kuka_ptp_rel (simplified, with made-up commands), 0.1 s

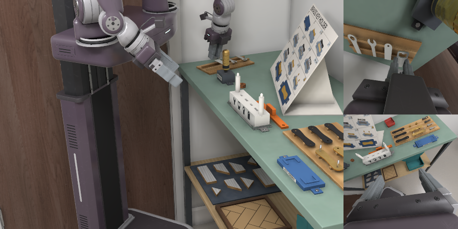R joints 39 -7 48 133 100 44 11, 326 -211 229, 58 40 -71, 54 -84 -3, 94. L joints 49 11 71 94 -73 20 -7, 161 419 64, -27 19 -94, -50 -86 -3, 17. Torso joints 835. Base. Camera 976 -1381 737, -45 79 -43, 88 48 -4

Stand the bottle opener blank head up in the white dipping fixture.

L: PTP_REL {A1 1.40, A2 -2.08, A3 -2.02, A4 2.57, A5 1.80, A6 -5.57, A7 -0.45}
L: GRIP(0.0)
